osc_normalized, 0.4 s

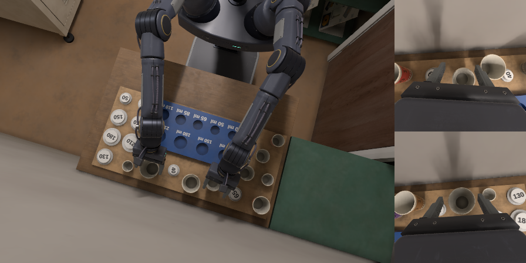R 797 -133 117, 59 0 -81, 0 -100 0, 84. L 806 132 105, 60 -9 -79, -15 -99 0, 72. Base. Camera 761 45 1119, -15 -4 -99, -29 96 0

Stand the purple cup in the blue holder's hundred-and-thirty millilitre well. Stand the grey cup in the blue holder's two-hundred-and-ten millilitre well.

[0.000, 0.000, 0.000, 0.000, 0.000, 0.000, -0.53, -0.083, -0.031, -0.007, 0.028, 0.108, -0.212, -0.31, 0.000, 0.000, 0.000]
